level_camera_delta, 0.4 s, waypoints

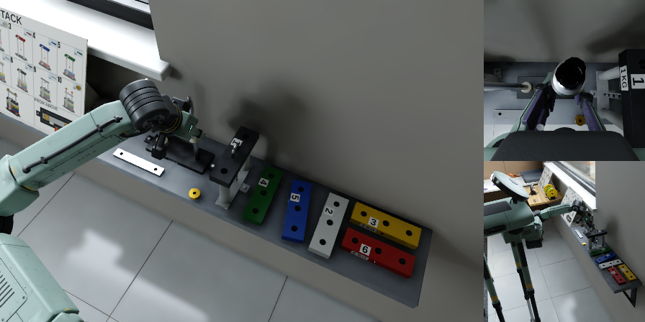R -102 677 546, 23 86 46, 90 -1 -44, 29. Base. Camera 806, 2 83 56, 100 -2 0

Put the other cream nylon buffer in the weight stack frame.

R500572500500500500494 B500500500
